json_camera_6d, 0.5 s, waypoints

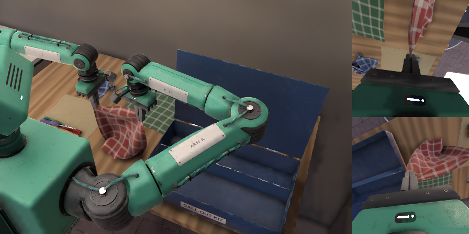R -120 1 1166, -1 72 70, -82 -40 40, 2. L -304 -51 1278, 0 72 70, -42 63 -65, 2. Base. Camera 1041, 1 -72 -69
{"right": {"position": [-0.120, 0.001, 1.166], "rotation": [-0.568, 0.571, -0.592, -0.823, -0.402, 0.402], "gripper": 0.002}, "left": {"position": [-0.304, -0.051, 1.278], "rotation": [0.907, 0.290, -0.305, -0.421, 0.632, -0.651], "gripper": 0.002}, "base": [0.000, 0.000, 0.000]}

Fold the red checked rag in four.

{"right": {"position": [-0.136, -0.001, 1.119], "rotation": [-0.574, 0.566, -0.591, -0.819, -0.405, 0.407], "gripper": 0.000}, "left": {"position": [-0.333, -0.065, 1.213], "rotation": [0.906, 0.247, -0.345, -0.421, 0.629, -0.653], "gripper": 0.000}, "base": [0.000, 0.000, 0.000]}
